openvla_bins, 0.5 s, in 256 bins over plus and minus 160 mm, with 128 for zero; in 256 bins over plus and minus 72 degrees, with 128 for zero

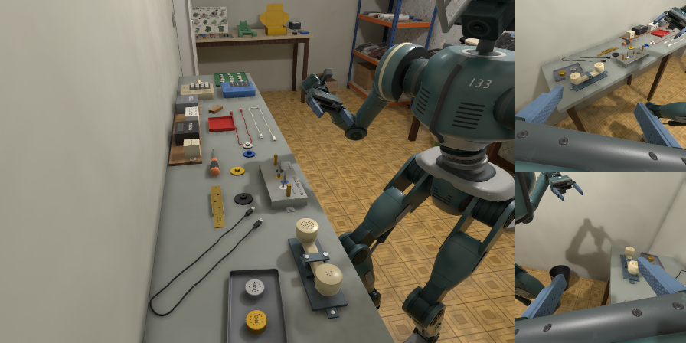R 241 -167 1000, 22 68 -69, -89 -15 -44, 110. L 529 26 578, -85 18 50, 47 -20 86, 110. Base. Camera 629, -1 -85 -53

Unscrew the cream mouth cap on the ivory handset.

128 128 128 128 128 128 255 128 128 128 128 128 128 255 216 124 124
